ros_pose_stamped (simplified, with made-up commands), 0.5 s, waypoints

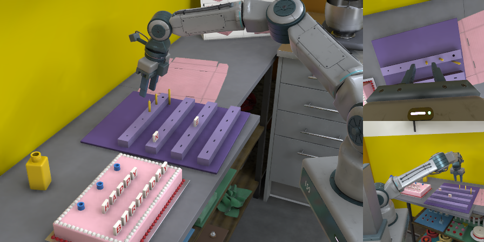R 529 -531 114, 20 -15 -97, -61 -79 0, 42. Base. Camera 599 847 804, -11 -86 -50, -99 13 0
pose: {position: {x: 0.5290, y: -0.5308, z: 0.1144}, orientation: {x: 0.939, y: -0.320, z: 0.120, w: 0.040}}
gripper: {position: 0.0418}
base: {forward: 0.0000, left: 0.0000, turn_left: 0.000}

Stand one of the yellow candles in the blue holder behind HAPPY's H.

pose: {position: {x: 0.5261, y: -0.5407, z: 0.1074}, orientation: {x: 0.938, y: -0.322, z: 0.120, w: 0.042}}
base: {forward: 0.0000, left: 0.0000, turn_left: 0.001}
